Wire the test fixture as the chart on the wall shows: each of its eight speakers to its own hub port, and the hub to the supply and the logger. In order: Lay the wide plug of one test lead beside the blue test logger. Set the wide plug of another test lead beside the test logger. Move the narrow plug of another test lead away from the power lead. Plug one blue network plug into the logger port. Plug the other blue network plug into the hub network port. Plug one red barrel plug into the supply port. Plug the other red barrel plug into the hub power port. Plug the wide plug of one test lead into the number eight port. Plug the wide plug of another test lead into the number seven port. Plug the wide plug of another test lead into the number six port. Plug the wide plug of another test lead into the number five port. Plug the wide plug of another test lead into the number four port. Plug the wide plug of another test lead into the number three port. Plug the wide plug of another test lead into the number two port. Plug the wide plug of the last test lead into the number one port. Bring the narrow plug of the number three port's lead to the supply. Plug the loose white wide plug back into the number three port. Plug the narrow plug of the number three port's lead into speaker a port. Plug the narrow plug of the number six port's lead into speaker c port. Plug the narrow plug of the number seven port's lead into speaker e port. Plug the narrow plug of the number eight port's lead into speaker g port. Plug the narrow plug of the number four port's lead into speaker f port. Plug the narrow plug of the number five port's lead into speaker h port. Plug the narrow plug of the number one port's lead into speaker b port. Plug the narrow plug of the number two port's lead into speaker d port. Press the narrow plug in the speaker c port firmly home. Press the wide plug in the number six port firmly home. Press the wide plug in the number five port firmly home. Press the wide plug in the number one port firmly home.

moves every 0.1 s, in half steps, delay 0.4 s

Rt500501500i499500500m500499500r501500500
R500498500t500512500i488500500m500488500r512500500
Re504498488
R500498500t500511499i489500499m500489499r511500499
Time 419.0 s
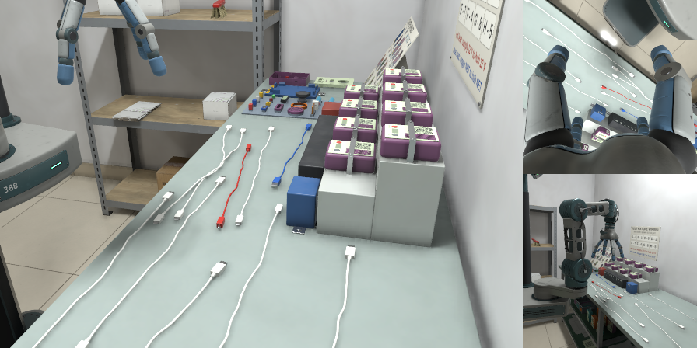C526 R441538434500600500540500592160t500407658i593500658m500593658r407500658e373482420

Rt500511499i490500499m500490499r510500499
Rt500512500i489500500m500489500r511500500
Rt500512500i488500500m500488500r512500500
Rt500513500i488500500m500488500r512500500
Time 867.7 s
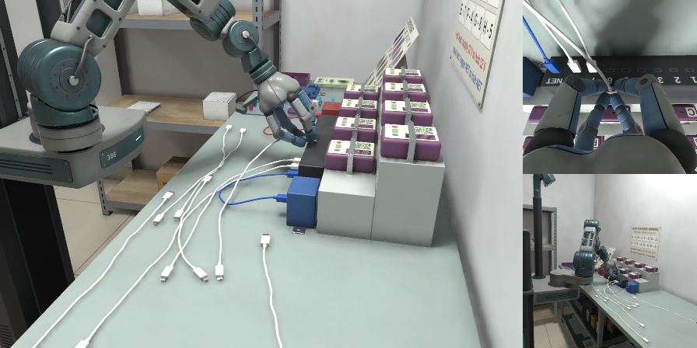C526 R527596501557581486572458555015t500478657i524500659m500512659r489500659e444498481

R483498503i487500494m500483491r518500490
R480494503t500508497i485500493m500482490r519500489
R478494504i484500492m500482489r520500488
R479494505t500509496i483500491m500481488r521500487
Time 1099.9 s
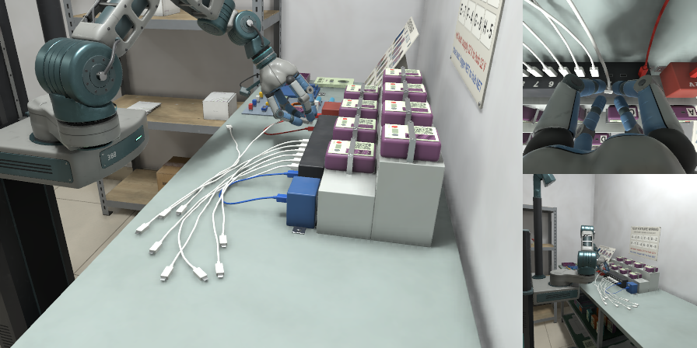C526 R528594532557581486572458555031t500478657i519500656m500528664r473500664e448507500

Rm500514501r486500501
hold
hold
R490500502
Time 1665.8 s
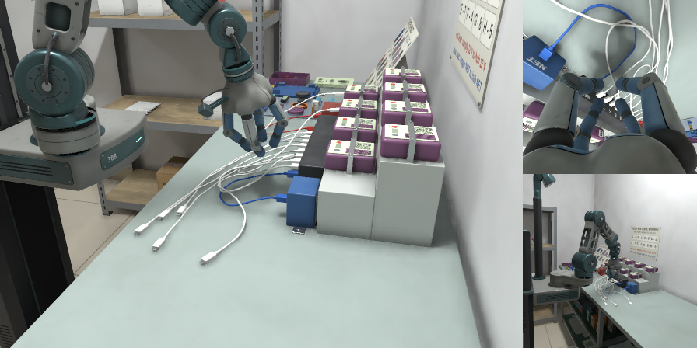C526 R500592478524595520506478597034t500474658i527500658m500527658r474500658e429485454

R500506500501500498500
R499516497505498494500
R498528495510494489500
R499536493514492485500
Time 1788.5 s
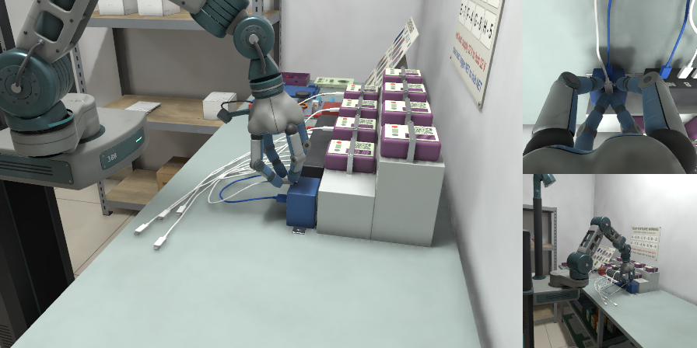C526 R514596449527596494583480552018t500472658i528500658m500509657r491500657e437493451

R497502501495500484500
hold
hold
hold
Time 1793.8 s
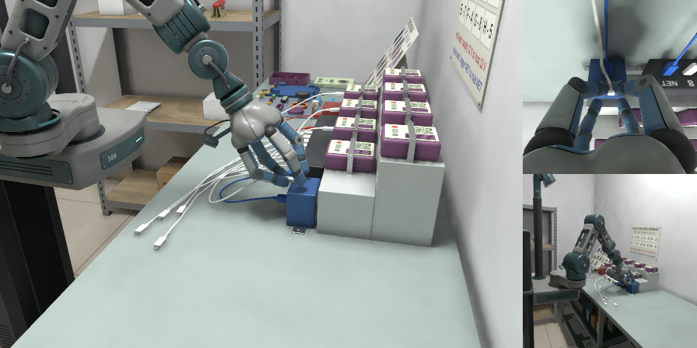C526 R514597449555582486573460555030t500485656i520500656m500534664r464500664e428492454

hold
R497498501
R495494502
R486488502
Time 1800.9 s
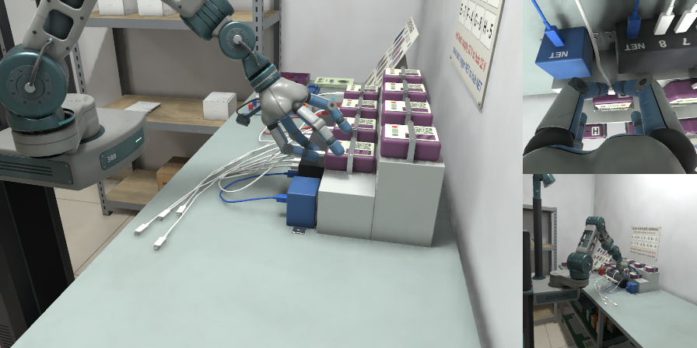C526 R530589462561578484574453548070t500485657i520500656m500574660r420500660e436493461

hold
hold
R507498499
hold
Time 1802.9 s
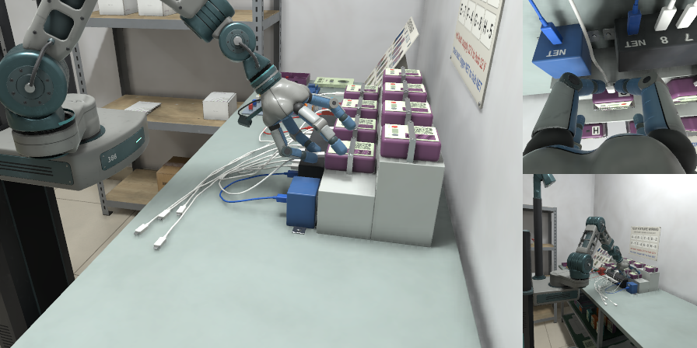C526 R530589462562577485573450547088t500475655i526500655m500582658r413500658e436493461

Ri499500501
hold
hold
R497500501
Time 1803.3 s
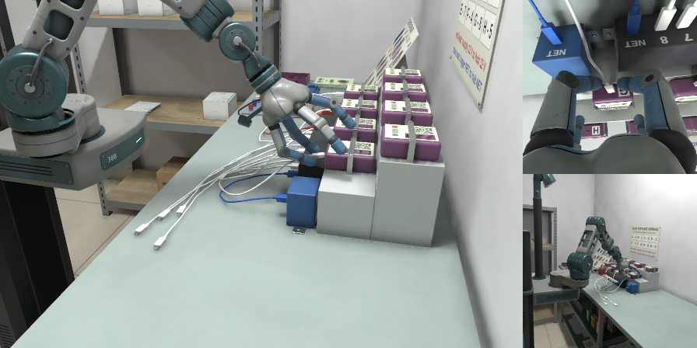C526 R530589462562577485573450547093t500471657i529500657m500583657r413500657e436493461

R495500502
R492500503498498499500
R489500503496498498500
R486500506495496497500
R485502508492492494500
R485502508492492494500
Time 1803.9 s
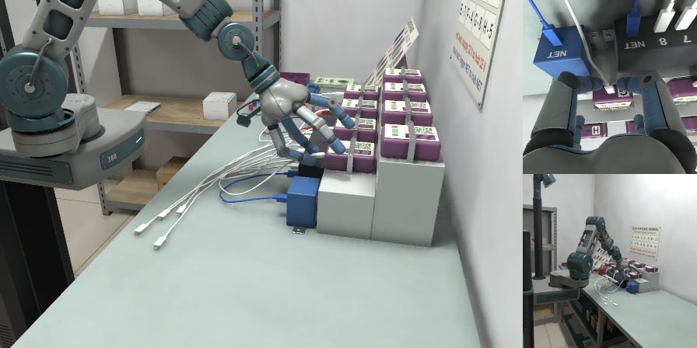C526 R530589463562577485573450547093t500471657i528500657m500583657r413500657e436493461

R486502506492494494500
R491502504493496496500
R494502504496496498500
hold
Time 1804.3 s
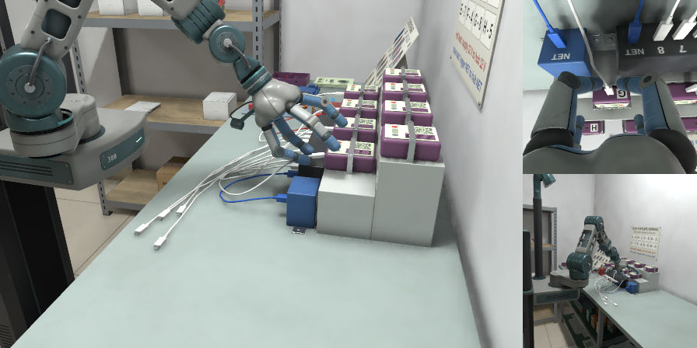C526 R526589464566574484569450553093t500471657i528500657m500583657r413500657e433493462

R497500501
hold
R500500500
hold
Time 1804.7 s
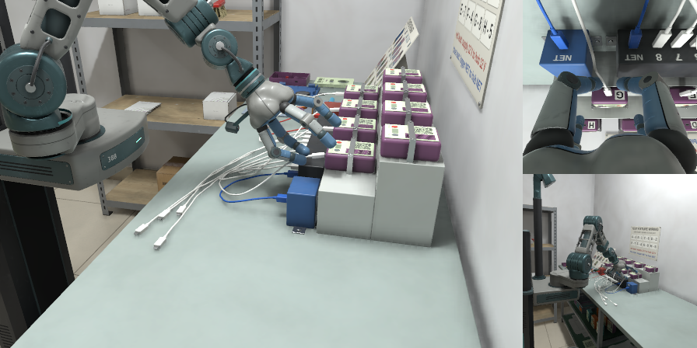C526 R525589465568572483566451556093t500471657i528500657m500583657r413500657e432493463

R501502498
R499504497499500497500
R498506495
R499506493497500496500
R501506494
R499504497499500497500
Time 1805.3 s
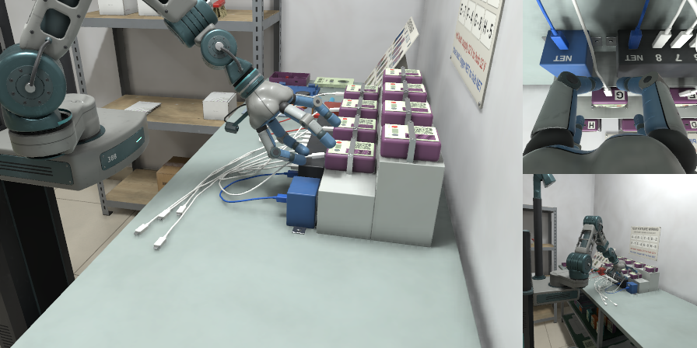C526 R525589465568572484566450556093t500471657i528500657m500583657r413500657e432493463

R501502498
hold
R500500500
hold
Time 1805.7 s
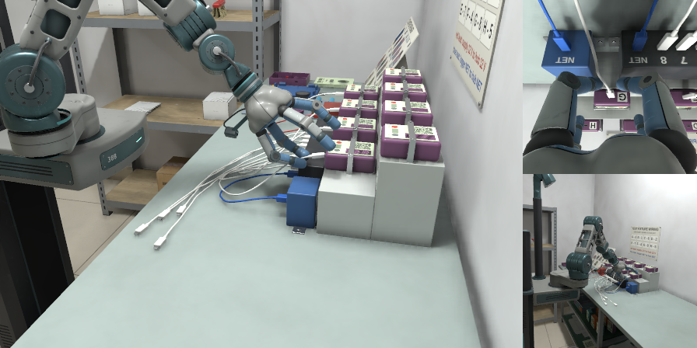C526 R525591463569570483565450557093t500471657i528500657m500583657r413500657e433493463

hold
hold
Rt500512502i492500501
hold
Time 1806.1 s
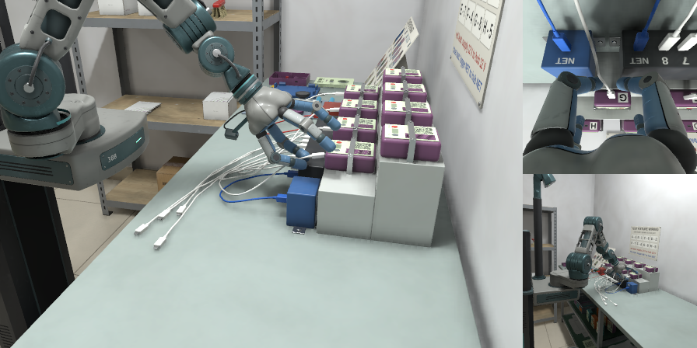C526 R525591463570569482565449557093t500471657i528500657m500583657r413500657e433493463

Rt500514499i492500501
Ri492500500
Ri491500499
hold
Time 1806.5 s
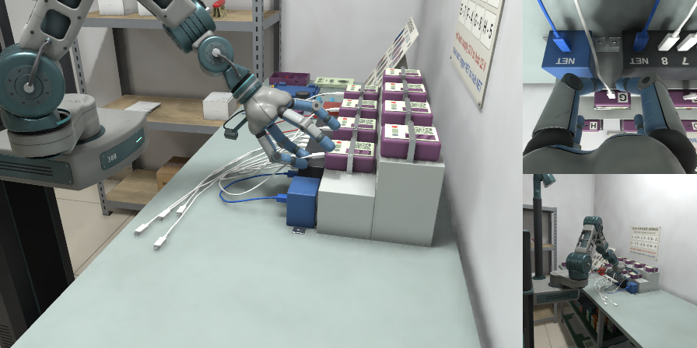C526 R525591463570569482565449557084t500480659i523500658m500583657r413500657e433493463

Rt500501500i494500499
Rt500502500i491500498
Rt500503499i488500496
Ri486500494
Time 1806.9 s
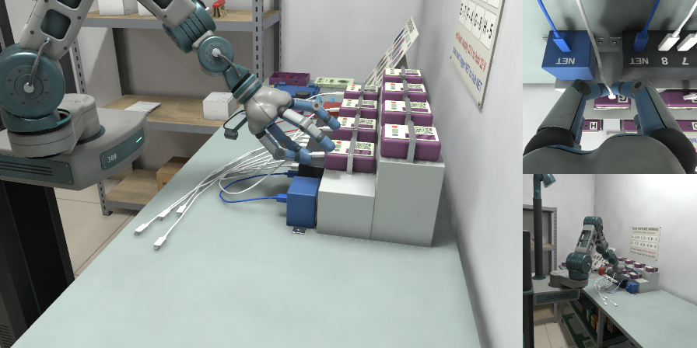C526 R525591463570569482565449557077t500487658i516500659m500583657r413500657e433493463

Rt500504498i485500492
Ri486500492
Rt500504498i488500493
R504498500502500501500
R504496502501500503500
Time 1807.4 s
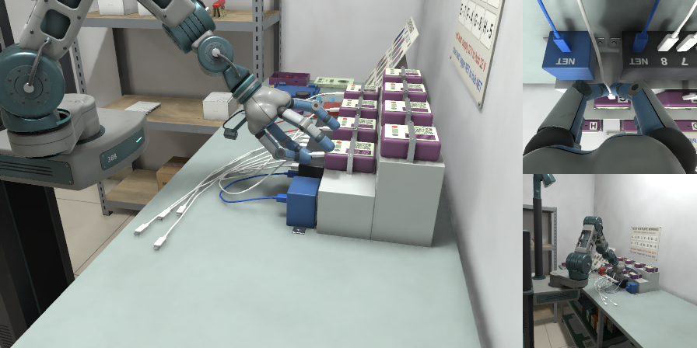C526 R524591463570570483565449557076t500488658i513500659m500583657r413500657e433493463

R505492503500500504500
R507492504502500505500
R505494503502500505500t500499500i502500501
R504496502503500508500
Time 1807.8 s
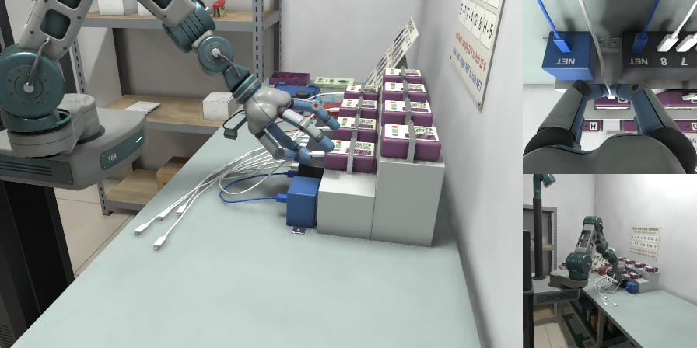C526 R525591463569570483565450557076t500488658i512500658m500583657r413500657e433493463

R505494503
R506496501502500505500t500501500
R505498498
R505498498
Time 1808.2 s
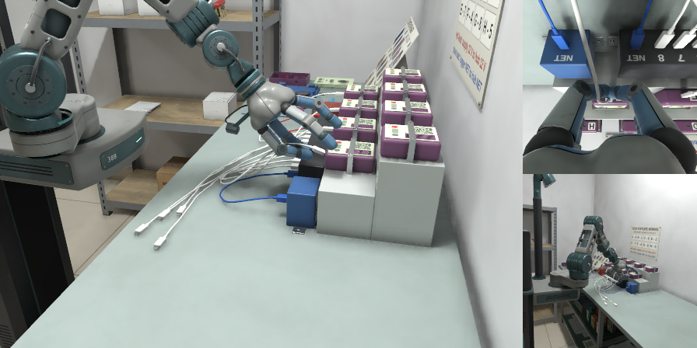C526 R525590464566573484567452556076t500488658i509500657m500583657r413500657e433492462

R504500500
R504500500
hold
hold
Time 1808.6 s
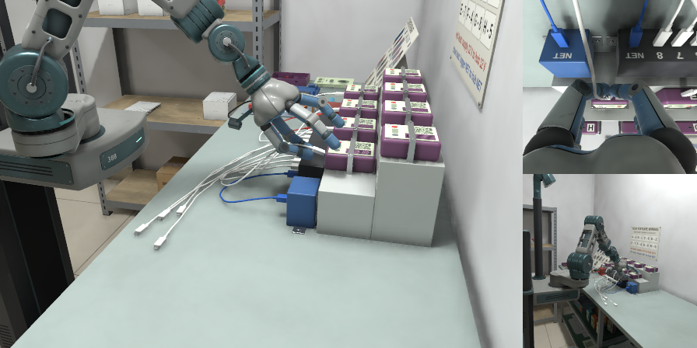C526 R527589464564576484569454556077t500487658i511500658m500583657r413500657e434492461

hold
hold
Rt500505499i496500500m500496500r504500500
Rt500506499i495500500m500495500r505500500
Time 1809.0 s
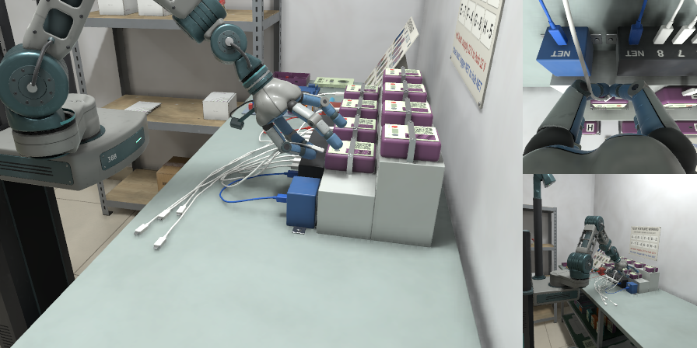C526 R527589464564575485569453556077t500487658i511500658m500583657r413500657e434492462

Rt500506500i494500500m500495500r505500500
Rt500505500i494500500m500495500r505500500
Rt500506500i500500499m500495500r505500500
Rm500495500r505500500
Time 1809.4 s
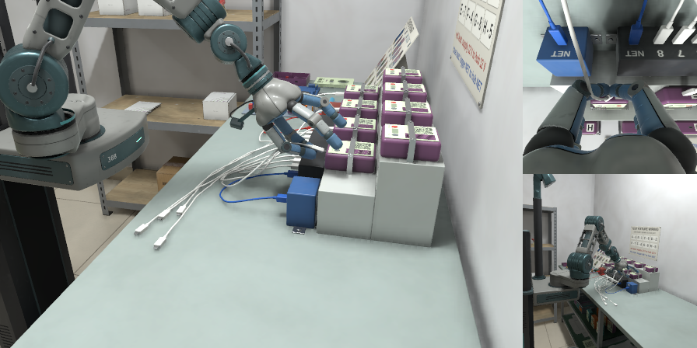C526 R527589464564575485569453556072t500490658i510500658m500581658r415500658e434492462

Rm500495500r505500500
Rm500495500r505500500
Rm500495500r505500500
Rm500495500r505500500
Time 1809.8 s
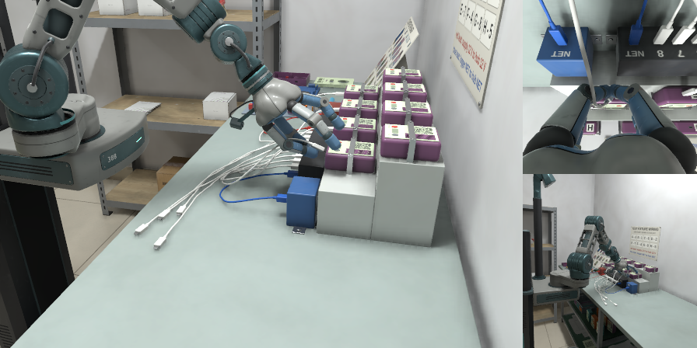C526 R527589464564575485569453556063t500493660i510500660m500575658r422500658e434492462

Rm500495500r505500500
Rm500495500r505500500
Ri496500498m500495500r505500500
Rm500495500r505500500
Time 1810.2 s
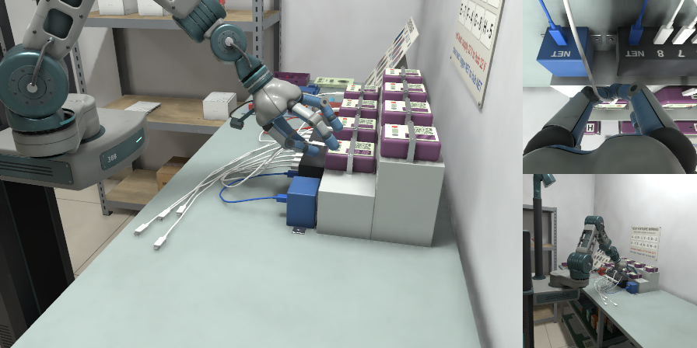C526 R527589464564575484569453556053t500497658i510500658m500570657r426500658e434492462

Rm500495500r505500500
Rm500495500r505500500
Rm500495500r505500500
Rm500495500r505500500
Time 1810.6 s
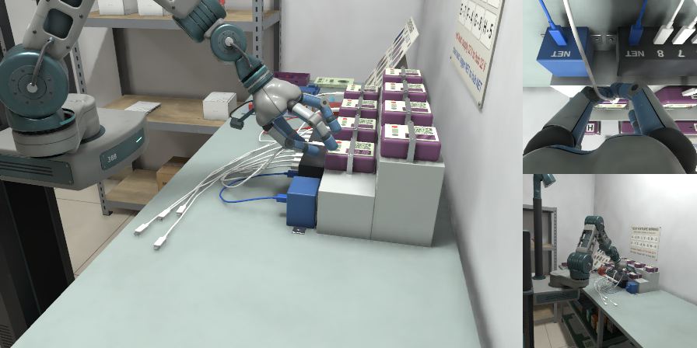C526 R527589464564575484569453556047t500497659i514500660m500563657r433500657e434492462

Rm500495500r505500500
Rm500495500r505500500
Rm500495500r505500500
Rm500495500r505500500
Rm500495500r505500500
Rm500495500r505500500
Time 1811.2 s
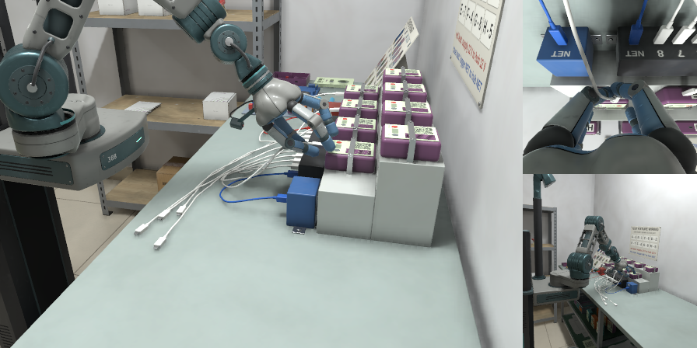C526 R527589464564575484569453556038t500497659i514500660m500554657r442500657e434492462

Rm500495500r505500500
Rm500495500r505500500
Rm500495500r505500500
Rm500495500r505500500
Rm500495500r505500500
Rm500499500r505500500
Rr505500500
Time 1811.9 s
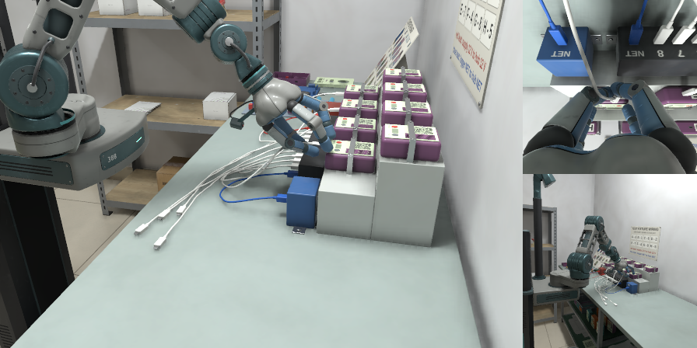C526 R527589464564575484569453556030t500497659i514500660m500546658r451500658e434492462

Rt500505497i489500495m500493499r506500499
Rt500507496i486500494m500490498r509500498
Ri486500493
hold
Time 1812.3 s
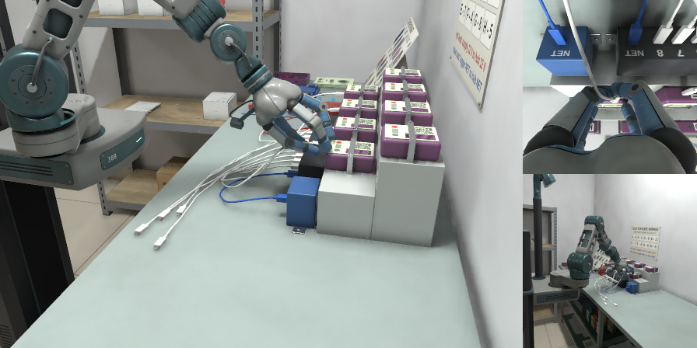C526 R527589464564575485569453556027t500497659i514500660m500543658r455500658e434492461

R498504499
Rm500492498
hold
hold
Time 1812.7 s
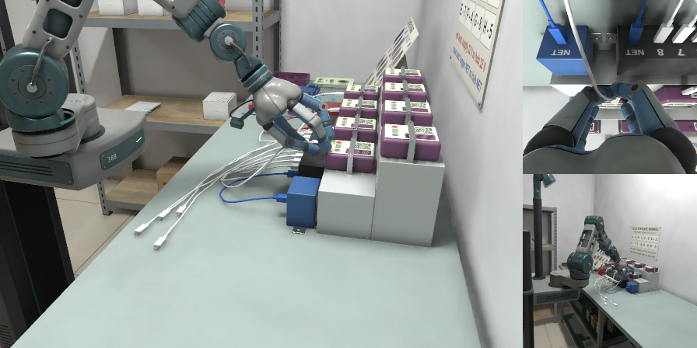C526 R527588464564575484568453556024t500498658i514500660m500541658r458500657e434492462

Rt500506496i485500493m500495499r503500499
Rm500497499
Rt500505497i486500494m500499500r501500500
Rm500501500r499500500
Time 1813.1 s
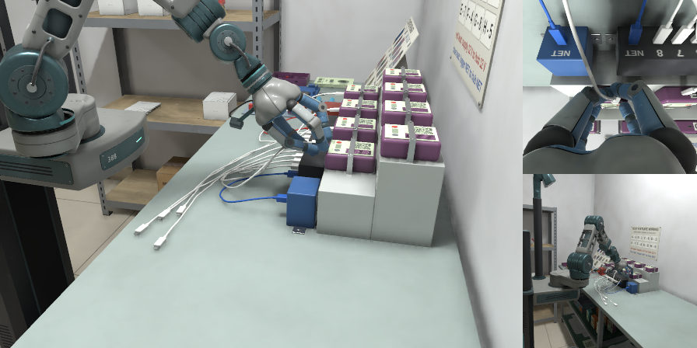C526 R527589464564575485568453556018t500498658i513500659m500536656r464500656e434492461

hold
hold
hold
hold
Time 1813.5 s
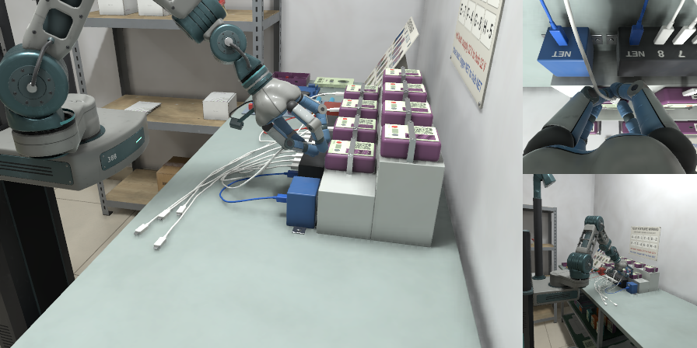C526 R527589464564575484569453556014t500499657i513500660m500532655r466500655e434492461

hold
hold
hold
hold
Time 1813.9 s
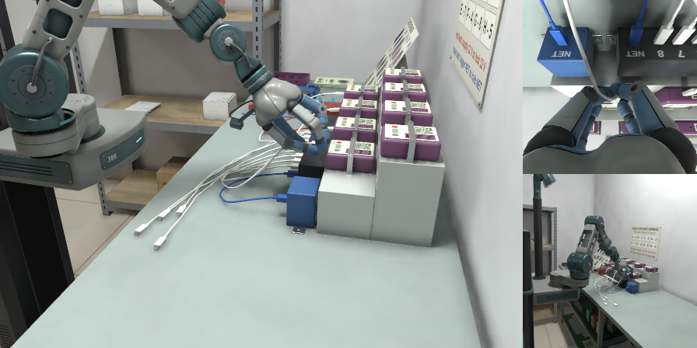C526 R527589464564575484569453556015t500498657i513500660m500533656r465500655e434492461

R497498501
R496496500
R495496502
R493496501
R492498503t500501500i490500497m500499502r500500502
R492498503
R492498503t500501499i489500497r501500501
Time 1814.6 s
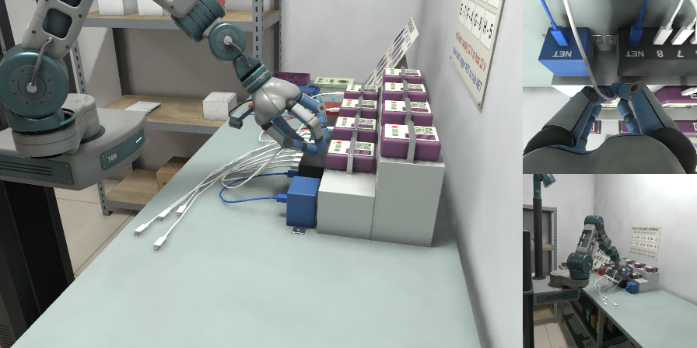C526 R526588464564575484569453556015t500498657i513500660m500533656r465500655e433492461

R492498503i488500497m500496501r503500501
R492498503t500502499i488500496m500495500r504500500
R495500502m500495500r504500500
R496500500m500494500r505500500
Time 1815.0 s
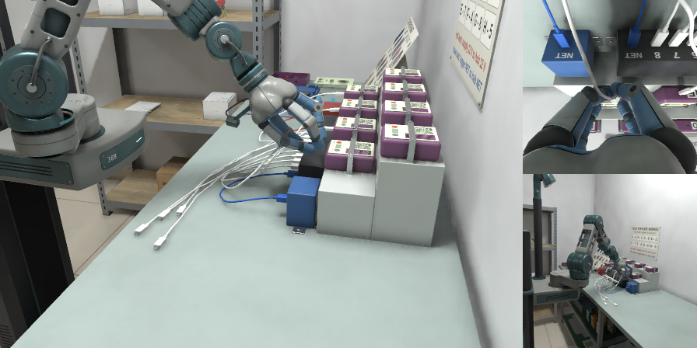C526 R525588465564575485569453556016t500497659i514500661m500532657r465500657e432491461

Rm500495500r504500500
Rm500494500r504500500
Rt500498499i492500495m500494500r504500500
Rm500494500r504500500
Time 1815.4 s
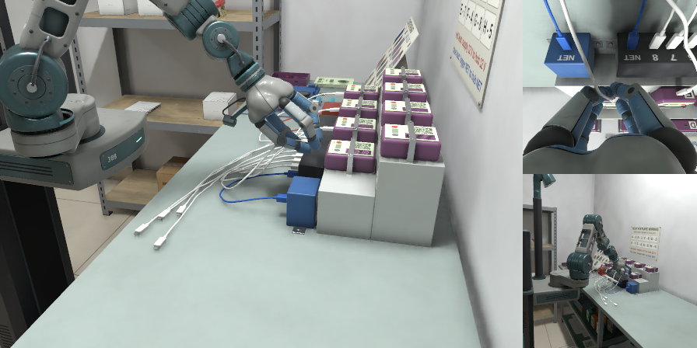C526 R523588465564575484569453556011t500496659i513500662m500527658r470500657e431491461

Rm500500499r504500500
Rr504500500
Rr504500500
Rr504500500
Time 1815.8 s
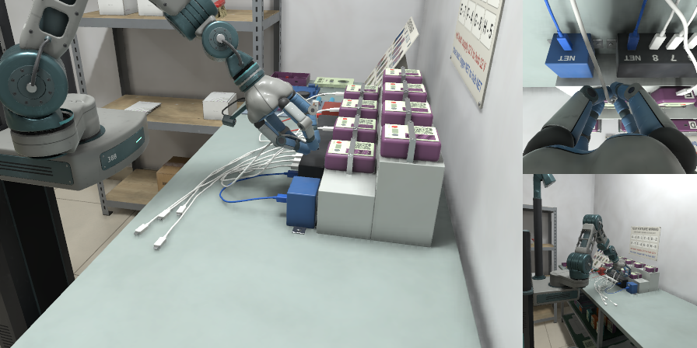C526 R523588465564575484569453556007t500495658i514500662m500521658r475500657e431491461

Rr504500500
Rr504500500
Rr504500500
Rr505500500
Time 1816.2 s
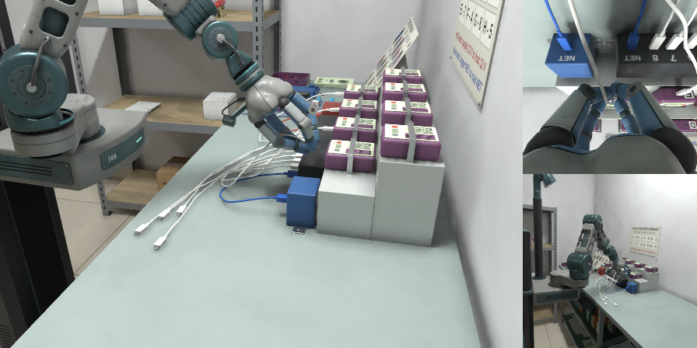C526 R523588465564575484569453556008t500495658i514500661m500522657r479500657e431491461

Rr505500500
Rr505500500
Rr506500500
Rr507500499
Rr508500499
Rt500502500i490500496m500499500r505500498
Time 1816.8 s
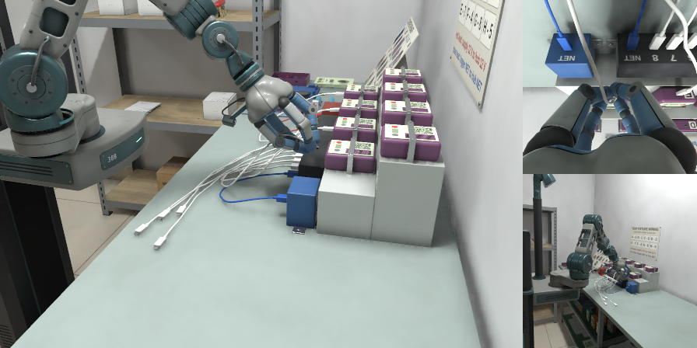C526 R523588465564575484569453556009t500495658i514500661m500522657r485500658e431491461

Rt500505497i485500492m500494497r511500494
R496498500t500509495i479500489m500488495r516500491
R487498500t500510493i476500486m500485493r519500488
R473498500t500510494m500487494r519500489
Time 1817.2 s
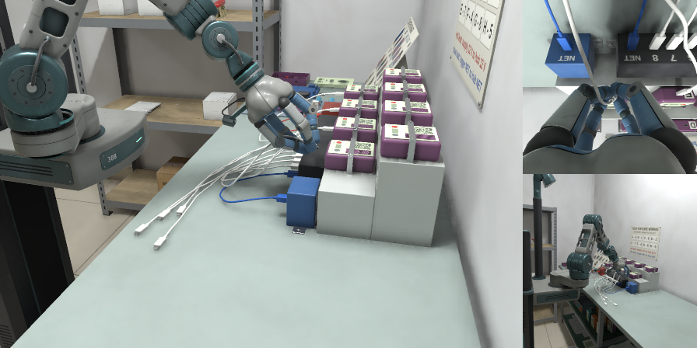C526 R523588465564575484569453556009t500494658i514500661m500523657r486500660e431491461

R462496501
R453496496500502500500i477500487
R447498489500506500500
R443500475500512500500e455494495
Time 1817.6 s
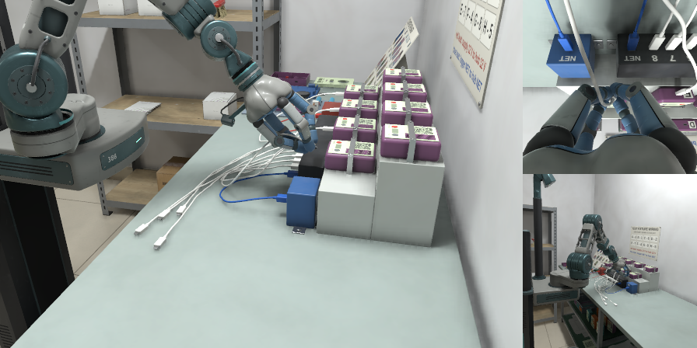C526 R522587465564575485569453556005t500496657i512500661m500520656r487500659e430491461

R440504460499518502500
R433506450499522502500
R434508444500526500500
R433508441500528500500
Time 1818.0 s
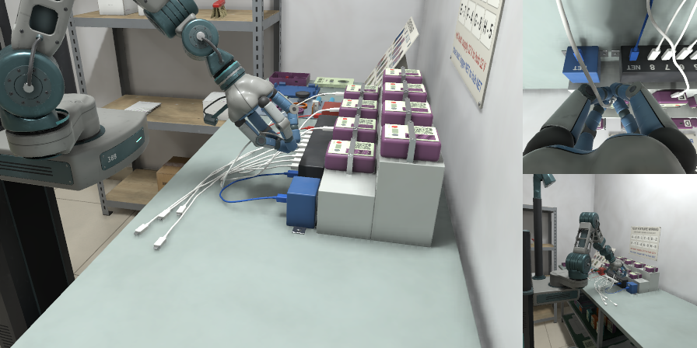C526 R512587464564575483570453555005t500496657i512500660m500520656r487500659e422488460

R433510441499528502500
R444514442499528502500
R458522442502530501500
R473530443502532501500
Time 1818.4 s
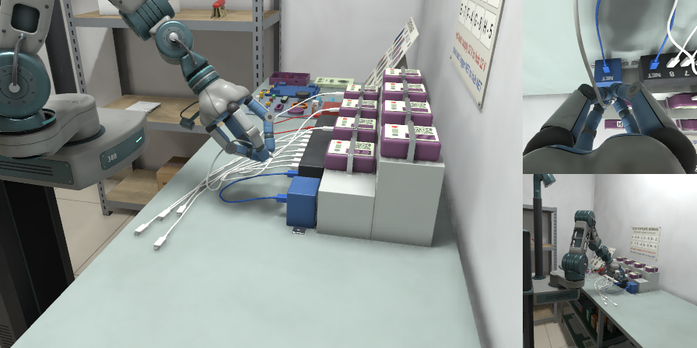C526 R499588454560575474577453543005t500496657i512500660m500520656r487500659e414487458

R484536447501534503500
R491538448499534502500
R494538450499534502500
R494534459502528501500
